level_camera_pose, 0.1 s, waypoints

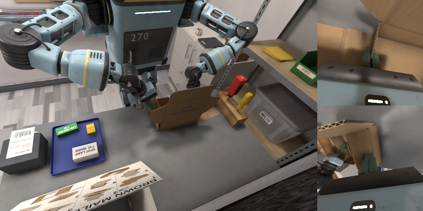R 36 558 458, 48 87 8, -82 48 -33, 0. L 269 652 521, 19 84 -51, -94 0 -35, 3. Base. Camera 673, 9 76 64, 99 -12 0
R509639364548587508418548467000 L567663380519584449406500465003 B500500500

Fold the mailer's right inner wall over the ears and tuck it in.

R508643364549587509419549467036 L567663380518583447406498465000
